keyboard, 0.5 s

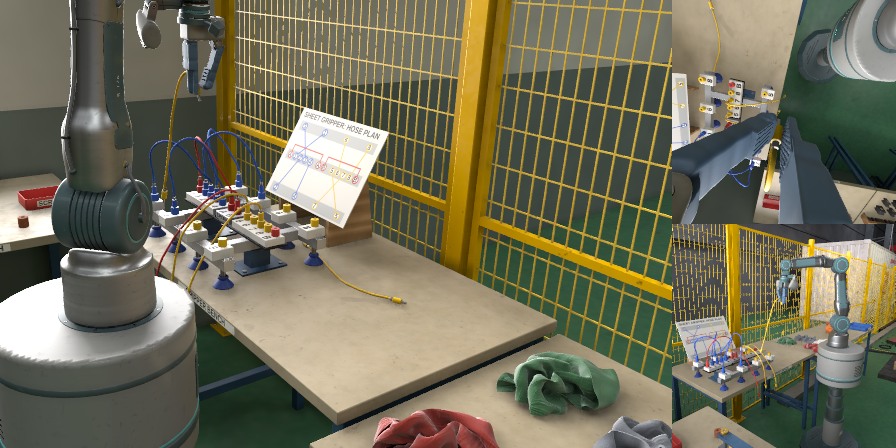R -293 234 1467, -2 100 3, -84 0 -55, 11. Base. Camera 1599, 1 34 94, 100 -4 0

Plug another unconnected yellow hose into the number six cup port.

> a81 f7 w101 i16 q8 j7 x10
